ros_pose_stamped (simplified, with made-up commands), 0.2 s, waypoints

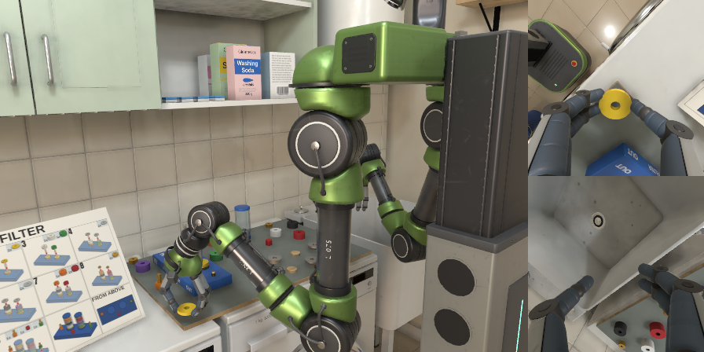R 535 -422 127, 18 -16 -97, -73 64 -24, 62, tips 0 -40 146, 12 39 147, -12 39 147. L 384 387 51, 0 0 -100, 75 66 0, 34, tips 0 27 145, 12 -24 147, -12 -26 147. Base. Camera -416 737 546, 79 -58 -21, -60 -80 -3
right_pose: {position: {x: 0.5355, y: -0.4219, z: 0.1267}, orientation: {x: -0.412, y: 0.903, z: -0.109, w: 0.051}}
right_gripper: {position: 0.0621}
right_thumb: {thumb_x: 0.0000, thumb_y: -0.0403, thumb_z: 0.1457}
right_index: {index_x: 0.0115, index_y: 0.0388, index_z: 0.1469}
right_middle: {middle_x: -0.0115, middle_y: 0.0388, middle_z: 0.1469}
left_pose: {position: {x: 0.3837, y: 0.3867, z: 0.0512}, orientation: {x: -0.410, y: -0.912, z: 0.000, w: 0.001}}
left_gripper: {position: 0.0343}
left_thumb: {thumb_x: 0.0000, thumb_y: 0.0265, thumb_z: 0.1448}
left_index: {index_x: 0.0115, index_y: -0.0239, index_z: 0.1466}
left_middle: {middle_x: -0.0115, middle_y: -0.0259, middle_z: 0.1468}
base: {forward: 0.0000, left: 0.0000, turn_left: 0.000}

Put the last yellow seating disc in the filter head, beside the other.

right_pose: {position: {x: 0.5354, y: -0.4220, z: 0.1267}, orientation: {x: -0.412, y: 0.903, z: -0.108, w: 0.051}}
right_gripper: {position: 0.0627}
right_thumb: {thumb_x: 0.0000, thumb_y: -0.0409, thumb_z: 0.1457}
right_index: {index_x: 0.0115, index_y: 0.0392, index_z: 0.1469}
right_middle: {middle_x: -0.0115, middle_y: 0.0392, middle_z: 0.1469}
left_pose: {position: {x: 0.3865, y: 0.3835, z: 0.0557}, orientation: {x: -0.410, y: -0.912, z: 0.001, w: 0.001}}
left_gripper: {position: 0.0191}
left_thumb: {thumb_x: 0.0000, thumb_y: 0.0128, thumb_z: 0.1413}
left_index: {index_x: 0.0115, index_y: -0.0116, index_z: 0.1435}
left_middle: {middle_x: -0.0115, middle_y: -0.0134, middle_z: 0.1437}
base: {forward: -0.0001, left: 0.0000, turn_left: 0.000}
